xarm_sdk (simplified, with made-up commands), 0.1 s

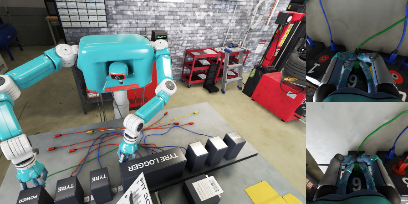R 533 -434 914, 17 1 -99, 69 72 12, 11, tips 0 -10 120, 8 0 120, 0 14 123, -16 0 123. L 535 -78 914, 18 -28 -94, -69 65 -32, 12, tips 0 10 121, 9 0 120, 0 -16 123, -16 0 123. Base. Camera 960 -128 1591, -74 30 -60, 34 94 6
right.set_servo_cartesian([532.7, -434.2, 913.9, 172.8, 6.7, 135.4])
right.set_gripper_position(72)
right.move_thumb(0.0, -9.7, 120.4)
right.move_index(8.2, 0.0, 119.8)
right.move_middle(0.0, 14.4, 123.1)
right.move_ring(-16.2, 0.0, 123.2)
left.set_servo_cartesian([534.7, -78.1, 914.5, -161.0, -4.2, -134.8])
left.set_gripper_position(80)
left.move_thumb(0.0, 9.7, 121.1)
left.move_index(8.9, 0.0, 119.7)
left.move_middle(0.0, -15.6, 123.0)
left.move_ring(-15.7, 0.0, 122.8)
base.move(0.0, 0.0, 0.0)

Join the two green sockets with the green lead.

right.set_servo_cartesian([531.9, -433.3, 915.2, 172.6, 6.9, 135.5])
right.set_gripper_position(216)
right.move_thumb(0.0, -24.9, 123.3)
right.move_index(24.3, 0.0, 122.7)
right.move_middle(0.0, 24.5, 123.0)
right.move_ring(-24.3, 0.0, 123.2)
left.set_servo_cartesian([534.6, -78.1, 915.1, -161.0, -4.2, -134.7])
left.set_gripper_position(219)
left.move_thumb(0.0, 24.4, 123.1)
left.move_index(25.0, 0.0, 122.6)
left.move_middle(0.0, -24.6, 123.0)
left.move_ring(-24.3, 0.0, 122.8)
base.move(0.2, 0.0, 0.0)
